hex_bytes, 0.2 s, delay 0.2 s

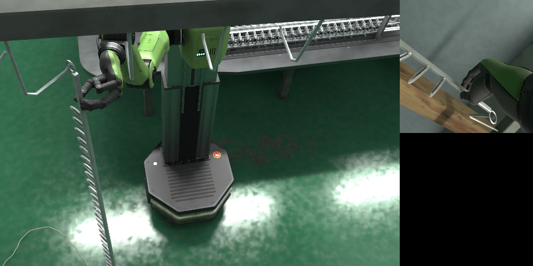R -210 915 683, -68 -14 -72, 72 0 -69, 6, tips 16 37 124, 24 58 125, 7 57 125, -10 42 56. Camera 2783, 5 83 55, 100 -6 0

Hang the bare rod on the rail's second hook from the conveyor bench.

7C07E065E7A77FF808FFF800800800800800800800800800800800800
